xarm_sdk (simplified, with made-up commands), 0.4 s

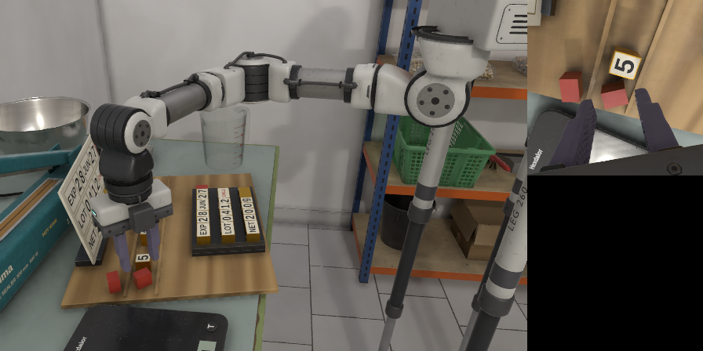R 775 130 65, -1 1 -100, -87 -50 0, 38. Base. Camera 669 707 521, -14 -87 -47, -99 14 3
arm.set_servo_cartesian([775.2, 130.0, 65.4, 179.8, 0.7, -60.3])
arm.set_gripper_position(292)
base.move(0.0, 0.0, 0.0)

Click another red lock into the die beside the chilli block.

arm.set_servo_cartesian([775.0, 130.6, 40.6, 179.8, 0.7, -59.9])
base.move(0.1, 0.0, 0.0)
